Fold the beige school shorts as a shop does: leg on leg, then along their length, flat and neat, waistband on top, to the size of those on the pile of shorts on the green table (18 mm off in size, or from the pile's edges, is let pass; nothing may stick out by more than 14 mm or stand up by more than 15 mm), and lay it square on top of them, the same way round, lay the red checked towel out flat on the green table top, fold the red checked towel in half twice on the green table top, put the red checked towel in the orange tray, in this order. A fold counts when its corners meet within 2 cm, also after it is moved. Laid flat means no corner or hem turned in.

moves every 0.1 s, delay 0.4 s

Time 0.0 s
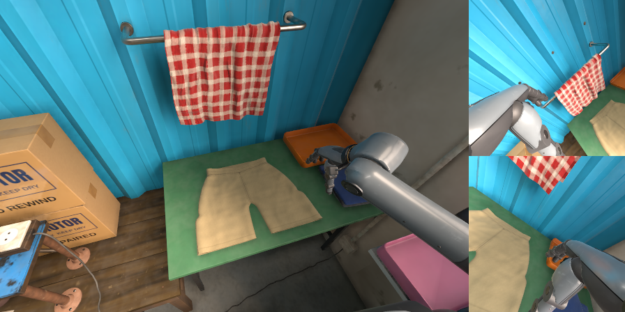C547 R568620346501600500485500599096t517487622i529606624m506607625r482607621e620586246 L462499337500600500515500401096t517513622i529394623m506393625r482393621e406494263 E491547

hold
L500501500
L501505501499500498500
L501511503498500495500
L502518504496499492500
L503524505494498488500
L504530505492498484500
L506535504490497481500
L506539502488494478500
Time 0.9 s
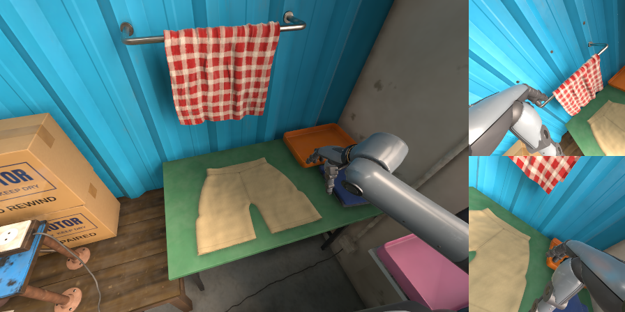C547 R568620346501600500485500599096t517487622i529606624m506607625r482607621e620586246 L462502338504600498515498401096t517513622i529394623m506393625r482393621e404496264 E491547

L507541500485492476500e480524498
L507541498483489473500
L507540496480486471500
L505539495477483469500
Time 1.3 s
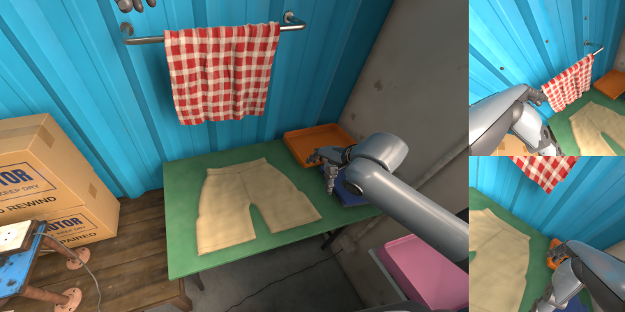C547 R568620346501600500485500599096t517487622i529606624m506607625r482607621e620586246 L465514339526596487517482403096t517513622i529394623m506393625r482393621e399503266 E491547

L503536496475480468500
L500534496472477468500
L496532497469475469500
L491532499467473470500e483527477
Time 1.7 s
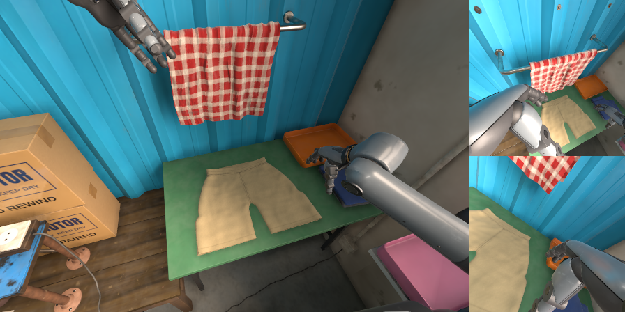C547 R568620346501600500485500599096t517487622i529606624m506607625r482607621e620586246 L470532338564572473519451415096t517513622i529394623m506393625r482393621e390515265 E491547

L487532501465471471500e484525473
L482534502463469473500e487520471
L478537503462469475500
L475542502462469476500
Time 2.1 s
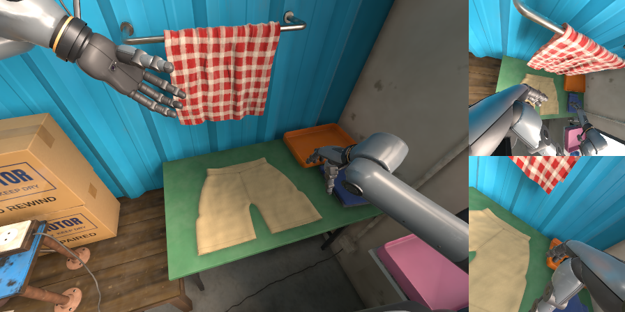C547 R568620346501600500485500599096t517487622i529606624m506607625r482607621e620586245 L472545337596521482509414449096t517513622i529394623m506393625r482393621e381527257 E491547

L473545499462469478500
L473547496463471481500
L473547492465473484500e498504478
L474547488466474486500
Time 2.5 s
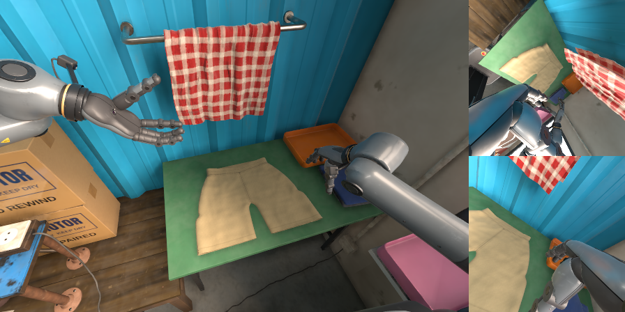C547 R568620346501600500485500599096t517487622i529606624m506607625r482607621e620586246 L464559339594482528481402501096t517513622i529394623m506393625r482393621e375536245 E491547

L477545485469476487500
L480541483473479489500
L483537483477482492500
L487530484481485494500
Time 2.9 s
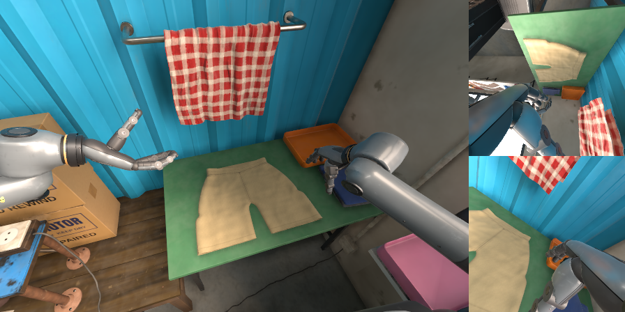C547 R568620346501600500485500599096t517487622i529606624m506607625r482607621e620586246 L451580340564488576444425535096t517513622i529394623m506393625r482393621e374538234 E491547

L490523486485489495500
L493515490490493497500
L497508494494496499500
L500503498
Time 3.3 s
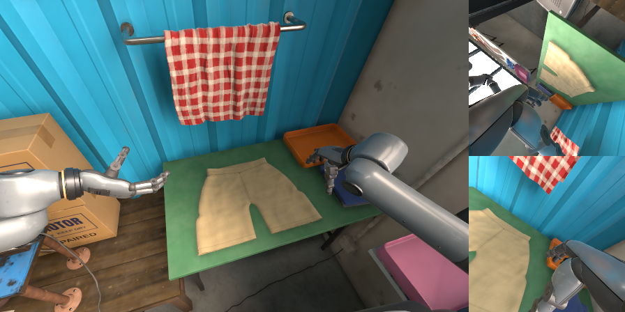C547 R568620346501600500485500599096t517487622i529606624m506607625r482607621e620586246 L441599333536515592421452539096t517513622i529394623m506393625r482393621e374536227 E491547

L500501500
hold
hold
hold
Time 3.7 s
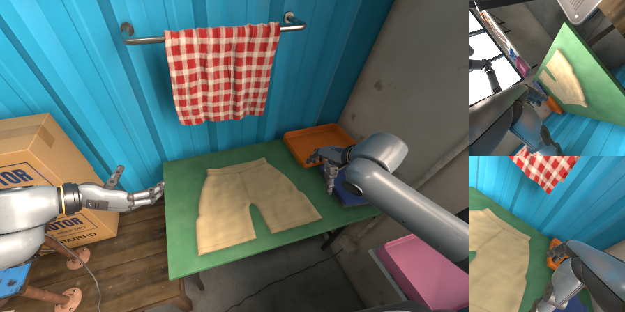C547 R568620346501600500485500599096t517487622i529606624m506607625r482607621e620586246 L437607328525529592414463535096t517513622i529394623m506393625r482393621e374535225 E491547

L500500502500499499500
L501500507498495499500
L501502513496491498500e497511503
L500503518495488496500e497517507
L498505521492483494500e496521507
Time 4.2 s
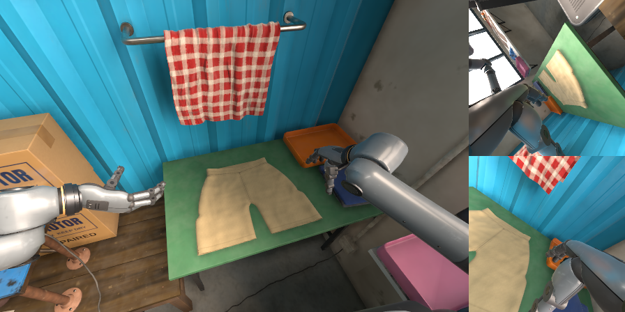C547 R568620346501600500485500599096t517487622i529606624m506607625r482607621e620586246 L437608328525530592414463535096t517513622i529394623m506393625r482393621e374535225 E491547

L498505522489480492500
L496508520486477490500
L493510516483474488500e499535505
L491513509480473486500e501539501
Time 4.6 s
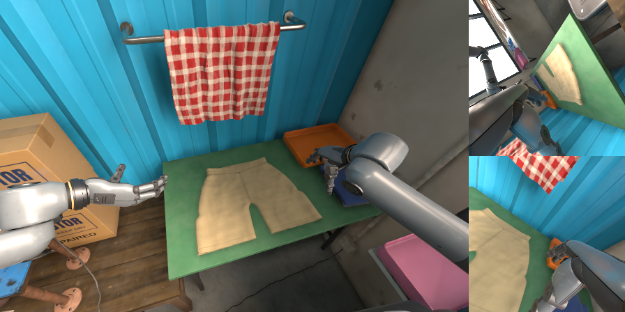C547 R568620346501600500485500599096t517487622i529606624m506607625r482607621e620586246 L437608334515534593409468526096t517513622i529394623m506393625r482393621e373540227 E491547

L489514501477473485500e503540497
L488515492475474484500e505539493
L487515484475476484500e507537489
L488514478475478485500e508534486
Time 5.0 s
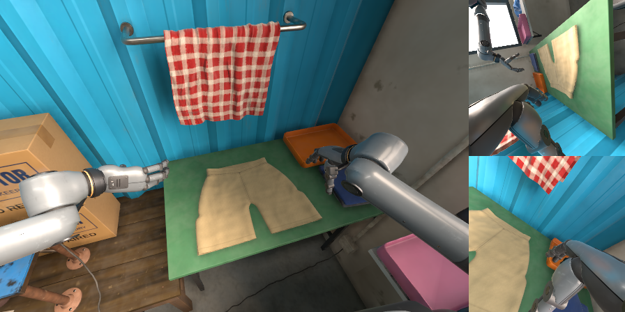C547 R568620346501600500485500599096t517487622i529606624m506607625r482607621e620586245 L434613342491552585401485498096t517513622i529394623m506393625r482393621e372552231 E491547

L489512475476480485500e510532485
L490509473478484486500e510527484
L492506474481487489500e509522486
L494504478485490492500e508516489
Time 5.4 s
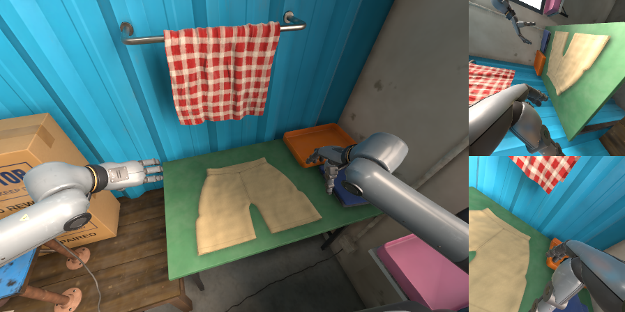C547 R568620346501600500485500599096t517487622i529606624m506607625r482607621e620586246 L429621338479582553407501463096t517513622i529394623m506393625r482393621e374569228 E491547

L496502485489494494500e506512492
L497501491494497496500e503505496
Le501501499
hold
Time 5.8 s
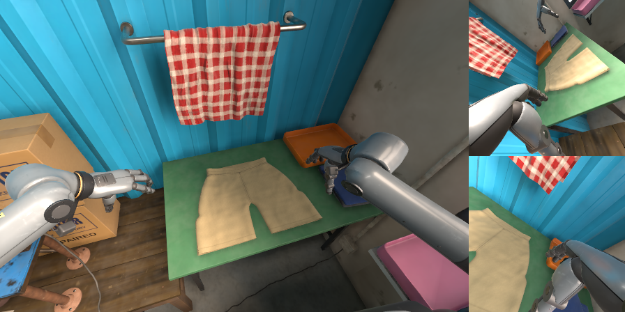C547 R568620346501600500485500599096t517487622i529606624m506607625r482607621e620586246 L425625325489598518420503439096t517513622i529394623m506393625r482393621e378581221 E491547

hold
hold
R499500500
B500500498
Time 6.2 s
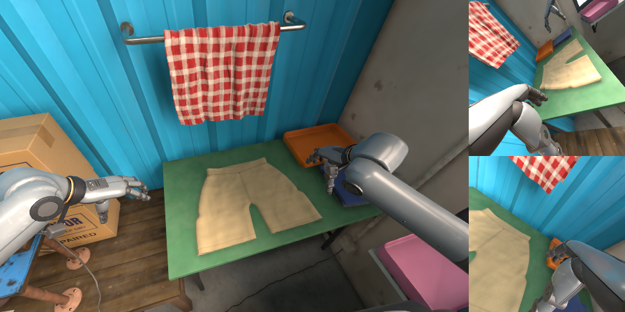C547 R568620346501600500485500599096t517487622i529606624m506607625r482607621e620586246 L424626320495600507425501434096t517513622i529394623m506393625r482393621e380584218 E491547

R498500501 L502500501 B500500496
R498500501500499500500 L503500502 B500500494
R498500502 L503500503500501500500 B500500492
R496500502500499500500 L503500503 B500500490
R494500503500499500500 L504500502500501500500 B500500488
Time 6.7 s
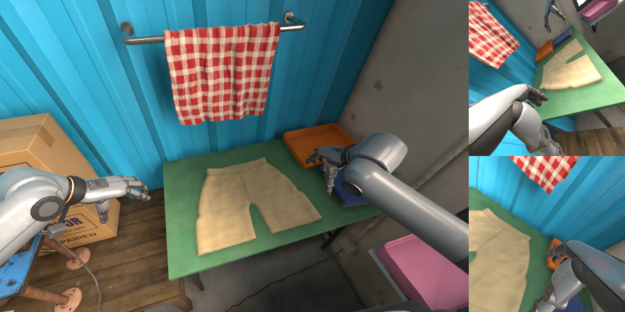C547 R568620346501600500485500599096t517487622i529606624m506607625r482607621e620586246 L424626320495600507424501435096t517513622i529394623m506393625r482393621e380584218 E491547

R492499504500498500500 L503500502 B500500487
R490499504500498500500 L502499502500501500500 B500500486
R488500505500497500500 L502500501 B500500485
R487500506500497500500 L502500501 B500500483
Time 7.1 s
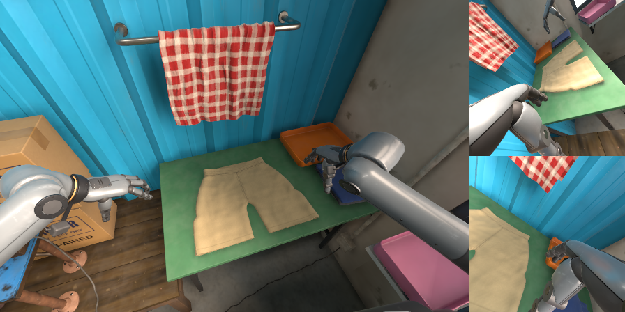C547 R567620347501600500484500599096t517487622i529606624m506607625r482607621e620586247 L425626321495600507424501435096t517513622i529394623m506393625r482393621e380585220 E491547

R486500506500497500500 L503500502500501500500 B500500482
R485500506500497501500 L503500502 B500500481
R484500506500497501500 L502500501 B500500480
R483500506500496500500 L501500501 B500500478
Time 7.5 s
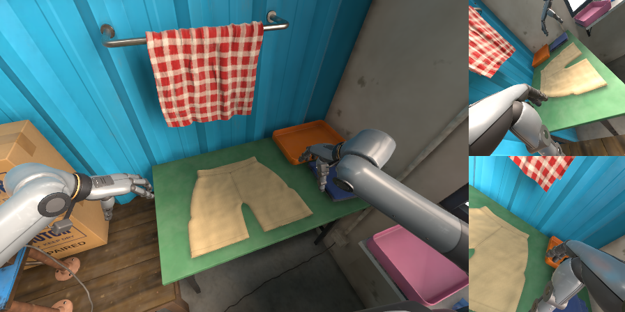C547 R562620348501600500481500598096t517487622i529606624m506607625r482607621e619587251 L426626322495600507423501436096t517513622i529394623m506393625r482393621e380585221 E491547

R482500507500496500500 L502500501500501500500 B500500478
R481500507500496500500 L502500501 B500500477
R479500507501495500500 B500500477
R478499507501495500500 L500500501 B500500476
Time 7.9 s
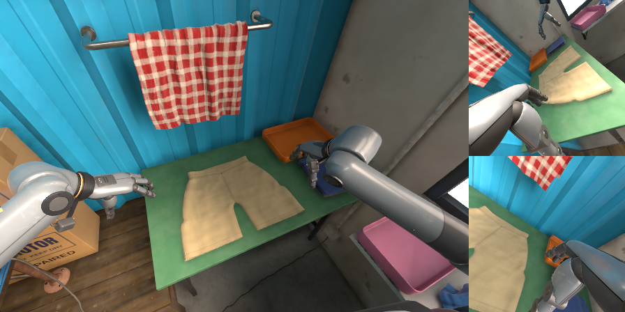C547 R556620351501600500476500597096t517487622i529606623m506607625r482607621e617588257 L427626323495600507422501437096t517513622i529394623m506393625r482393621e380585222 E491547

R478499506500496500500 B500500476
R478499506500496500500 L501499500 B500500476
R478500506500495500500 B500500476
R477500506500495501500 L500500500 B500500477
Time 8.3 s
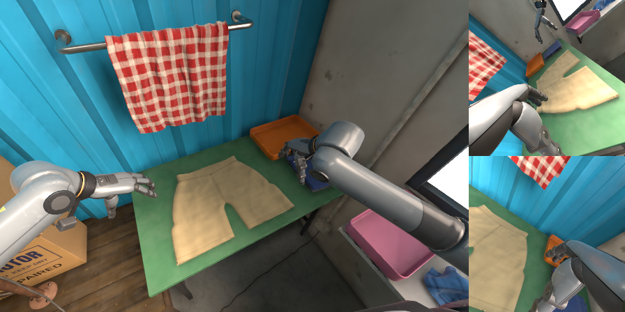C547 R547620354501600500470500595096t517487622i529606623m506607625r482607621e614590265 L428626323495600507422501438096t517513622i529394623m506393625r482393621e380585223 E491547

R477500505500495501500 B500500477
R477500504500495500500 B500500477
R477499503501495500500 L499500499 B500500478
R478499503501496500500 B500500479
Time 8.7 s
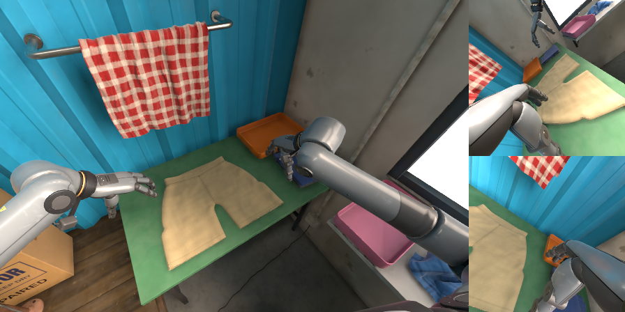C547 R538620357501600500463500593096t517487622i529606623m506607625r482607621e609592272 L428626323495600507422501438096t517513622i529394623m506393625r482393621e380586223 E491547

R479500503500496500500 L499500499 B500500480
R479500503500496500500 L499500499 B500500480
R480500502500496501500 L498500499500499500500 B500500481
R481499502500496501500 B500500483
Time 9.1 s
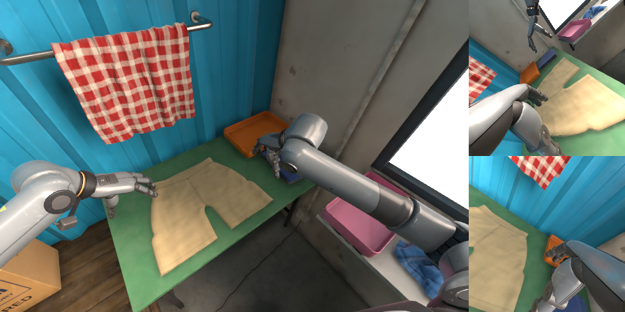C547 R527620359501600501456500590096t517487622i529606623m506607625r482607621e604594279 L428626323495600507422501438096t517513622i529394623m506393625r482393621e380585223 E491547

R482499501500496500500 L498499498 B500500485
R483500501500497500500 L497500498 B500500486
R484500501500497500500 L498500498500499500500 B500500487
R486500500500497500500 L498500498 B500500489
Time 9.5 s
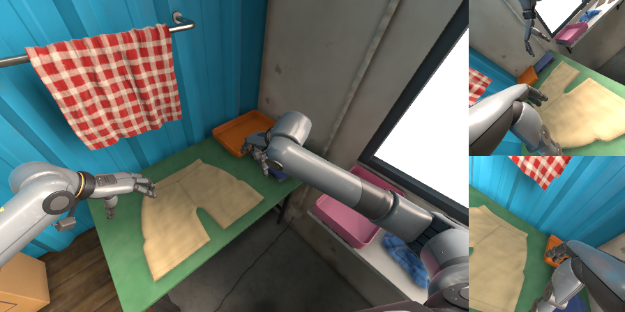C547 R518620361501600501451500587096t517487622i529606623m506607625r482607621e598595284 L428626323495600507422501437096t517513622i529394623m506393625r482393621e380585222 E491547

R488499500500497500500 L498500498 B500500491
R489500500500498500500 L498500498500499500500 B500500493
R491500500501498500500 L497500498 B500500494
R493500500 L497500498 B500500496
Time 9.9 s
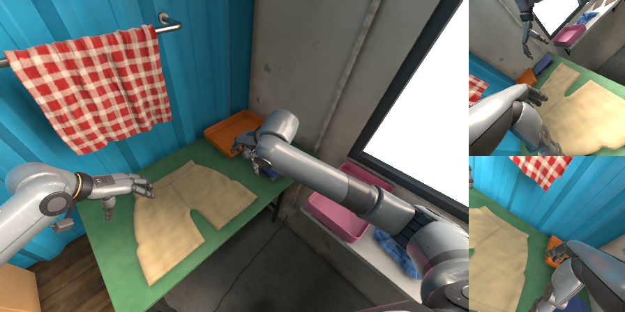C547 R510620361501600500446500584096t517487622i529606623m506607625r482607621e593596289 L427626322495600507423501436096t517513622i529394623m506393625r482393621e380585222 E491547

R494500500500499501500 L497499498
R495500499 L498499497500499500500
R496500497500499500500 L498500497 B502500500
R498499495 L498500498 B505500500
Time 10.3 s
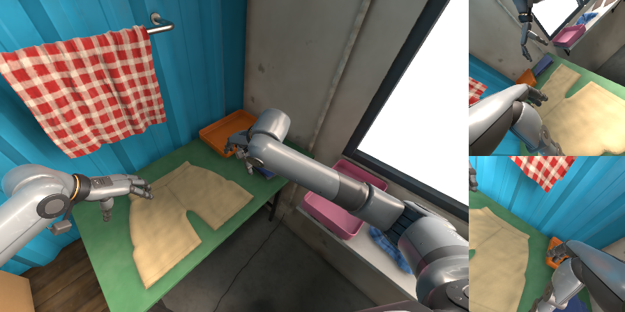C547 R506620361501600501443500582096t517487622i529606623m506607625r482607621e590596291 L425626321495600507424501435096t517513622i529394623m506393625r482393621e380584220 E491547

R500500493 B508500500
R502501492 B510500501
R502501490 B511500501
R502500487 B513500500
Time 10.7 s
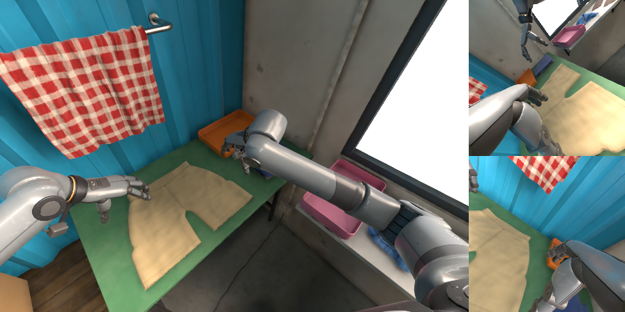C547 R503620361500600501442500582096t517487622i529606623m506607625r482607621e589596292 L424626320495600507424501435096t517513622i529394623m506393625r482393621e380584219 E491547

R502500485 B514500500
R503500486e508499494 B515500500
R503500486 B515500500
R502500486 B515500500
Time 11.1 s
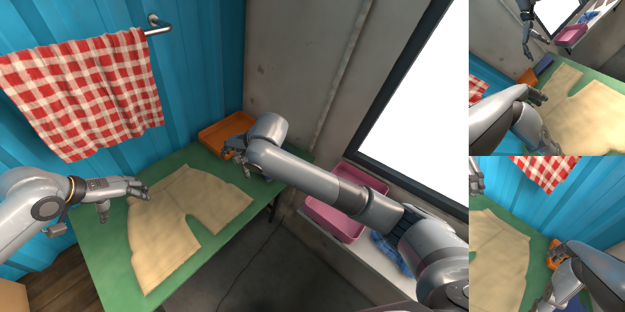C547 R503620357500600501442499581096t517487622i529606623m506607625r482607621e591597289 L424626320495600507424501435096t517513622i529394623m506393625r482393621e380584218 E491547

R502500486 L500500500 B514500500
R502499487 B513500500
R502499488 B512500500
R502500490 B510500500
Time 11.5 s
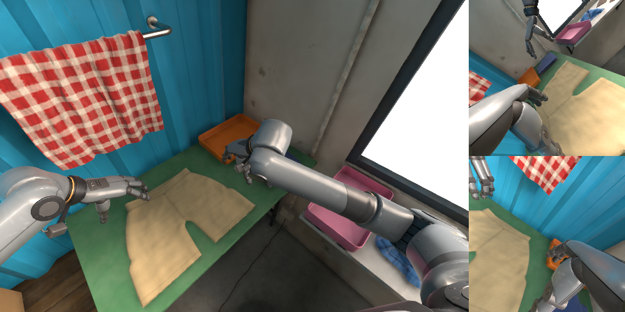C547 R505620351501600501442499582096t517487622i529606623m506607625r482607621e594597287 L424626320495600507424501435096t517513622i529394623m506393625r482393621e380584218 E491547

R501500492 B508500500
R501500493 B506500500
B504500500
hold
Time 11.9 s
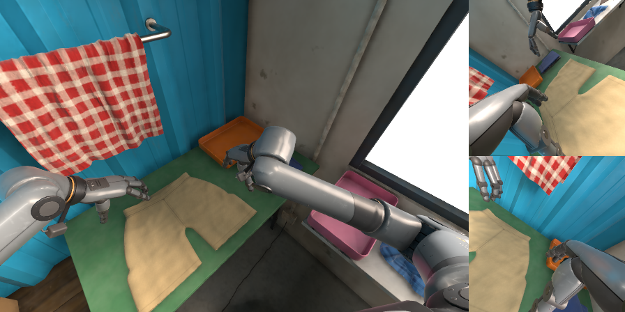C547 R505620345500600501442499582096t517487622i529606623m506607625r482607621e596598284 L424626320495600507424501435096t517513622i529394623m506393625r482393621e380584218 E491547

hold
hold
R500500500
R500501500 L500501500
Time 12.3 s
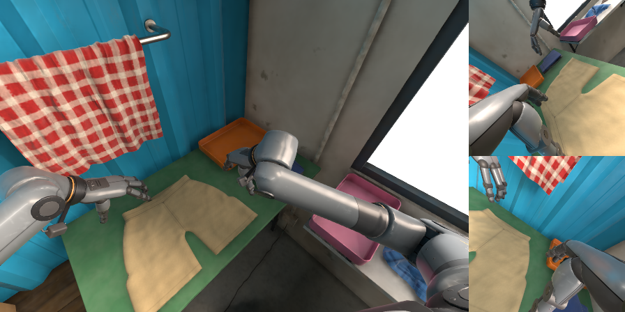C547 R506620342501600501442500582096t517487622i529606623m506607625r482607621e597598282 L424626320495600507424501435096t517513622i529394623m506393625r482393621e380584218 E491547

Re500496497 Le501496499
Re501492496 Le502492499
Re501489495 Le503491499
Re500488494 Le503490499
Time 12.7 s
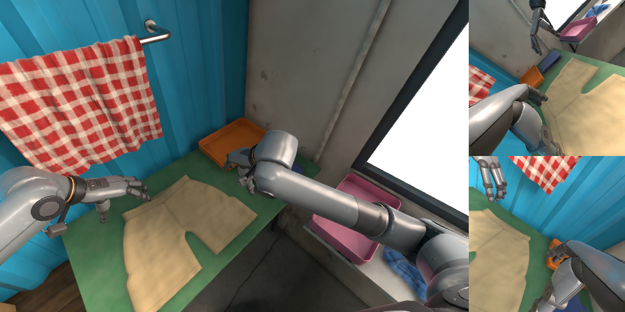C547 R506620342501600501442500581096t517487622i529606623m506607625r482607621e597598282 L424626320495600507424501435096t517513622i529394623m506393625r482393621e380584219 E491547

Re500487493 Le504488499
Re500486493 Le504488499
Re500485493 Le504488499
Re500485493 Le504487499
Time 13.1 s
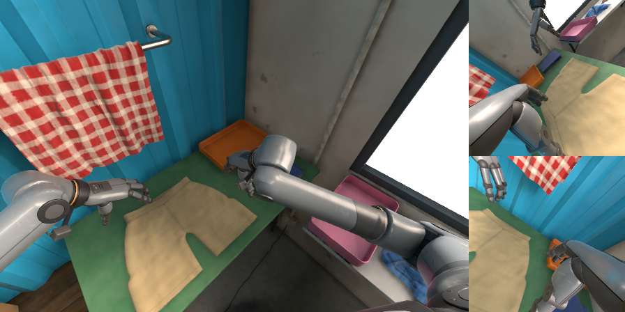C547 R506624342501600501442500581096t517487622i529606623m506607625r482607621e597599281 L424630320495600507424501435096t517513622i529394623m506393625r482393621e381585218 E491547

Re499486494 L500500500e504487500
R500500499e499487494 Le504489500
Re499489495 Le504491500
Re499491497 L500499500e503492500
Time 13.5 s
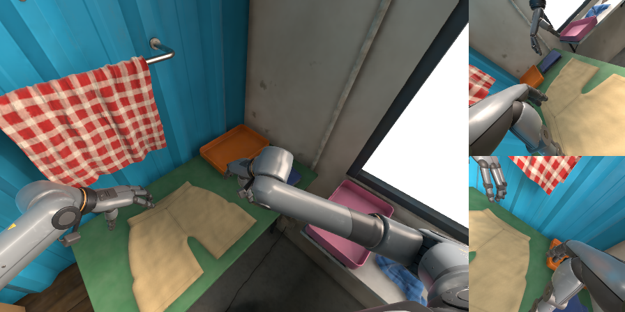C547 R506633342501600501442500581096t517487622i529606623m506607625r482607621e597601278 L424639320495600507424501435096t517513622i529394623m506393625r482393621e382588218 E491547

R500499500 Le502494500
R500499500
hold
hold
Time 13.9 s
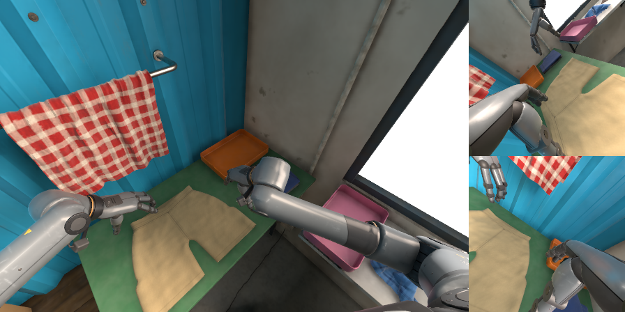C547 R506640342501600501442500581096t517487622i529606623m506607625r482607621e597603276 L424647320495600507424501435096t517513622i529394623m506393625r482393621e384591218 E491547

hold
hold
E509513
E525536
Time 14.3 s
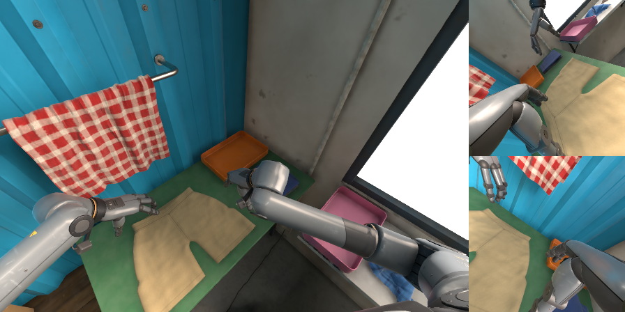C547 R506643342501600501442500581096t517487622i529606623m506607625r482607621e596604275 L424649320495600507424501435096t517513622i529394623m506393625r482393621e385592218 E491547

E540557
E542560
E530543
hold
hold
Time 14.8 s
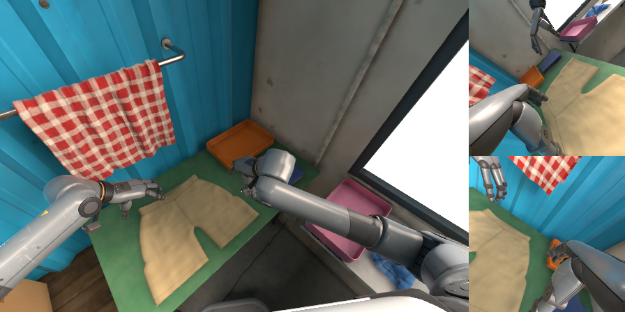C552 R512641343501600501447500585096t517487622i529606623m506607625r482607621e599602271 L429647326495600507421501439096t517513622i529394623m506393625r482393621e384590225 E495551

hold
hold
hold
hold
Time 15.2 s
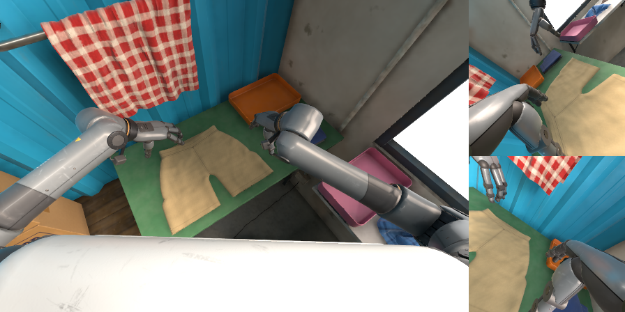C562 R526638343501600501458500591096t517487622i529606623m506607625r482607621e603599261 L442644337496600508414501450096t517513622i529394623m506393625r482393621e384587243 E502562

R490502493t500502501i500498501m500497500r500497500 L499502501t500498501i500502501m500503500r500503500
R479505485500499500500t500508502i499492501m500492500r501492500 L497504502t500492502i499508501m500508500r501508500
R473507481500498500500t500511501i499489501m500488500r501488500 L495506502500500499500t500489501i499511501m500512500r501512500
R471508479500498500500t500511501i499489500m500488500r501489500 L495507503t500489501i499511500m500512500r501512500
R469508477500498500500t500512500i499489500m500488500r501488500 L495507503t500488500i499511500m500512500r501512500
R468509476500498500500t500512500i499488500m500488500r501488500 L495507503501499499500t500488500i499512500m500512500r501512500
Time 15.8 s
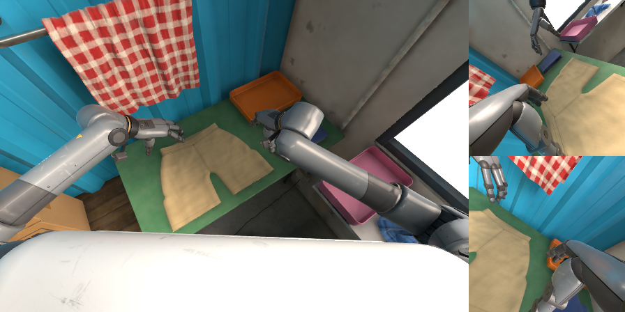C562 R525638342501600501458500591096t517488622i529606624m506606625r482606621e602600260 L442644337496600508413501450096t517512622i529394624m506394625r482394621e384587244 E502562

R466510475500498500500t500511500i499488500m500488500r501488500 L495508504t500489500i499512500m500512500r501512500
R465510474500498501500t500511500i499488500m500488500r501488500 L494508504t500489500i499512500m500512500r501512500
R465510474500497501500t500510500i500495500m500495500r500495500 L495508504500500499500t500490500i499512500m500512500r501512500
R465511474500497500500t500502500i500496500m500495500r500495500 L495509504t500491500i500505500m500505500r500505500
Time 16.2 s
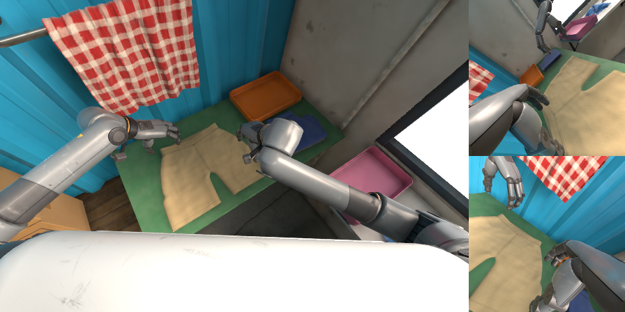C562 R513642333501600501456500590073t517501624i528591625m506592625r483592621e596605259 L440647339497600508413501450074t517499624i528409625m506408625r483409621e385587244 E502562

R465512473500497500500t500502500i500498500e479509499 L494510504501500499500t500492500i500505500m500505500r500505500
R465512473500497500500i500497500m500499500 L494510504t500498500i500503500m500502500
R467511474500497500500t501512498i499493499m500497499 L494509504500499499500t501489498i499510499m500506499
R468511474499497501500t500501500i500499500m500499500 L494509505500499499500t500499500i500501500m500501500
